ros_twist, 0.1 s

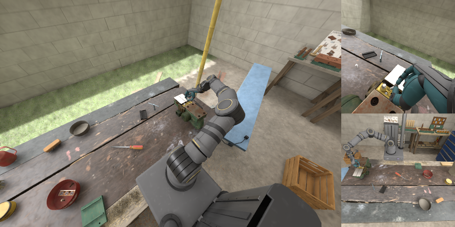R 388 -354 968, -8 46 -89, 99 -1 -10, 2, tips 15 27 90, 15 48 92, 5 37 56. Base. Head -38 52. Camera -2 110 1559, 49 -39 -78, -62 -78 0

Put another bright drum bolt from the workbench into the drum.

twist: {linear: {x: 0.000, y: 0.000, z: 0.000}, angular: {x: 0.00, y: 0.00, z: 0.00}}
gripper: {position: 0.000}
thumb: {thumb_x: 0.000, thumb_y: 0.000, thumb_z: 0.000}
index: {index_x: 0.000, index_y: 0.000, index_z: 0.000}
middle: {middle_x: 0.000, middle_y: 0.000, middle_z: 0.000}
cmd_vel: {linear: {x: 0.000, y: 0.000}, angular: {z: 0.00}}
head: {pan: 0.00, tilt: 0.00}
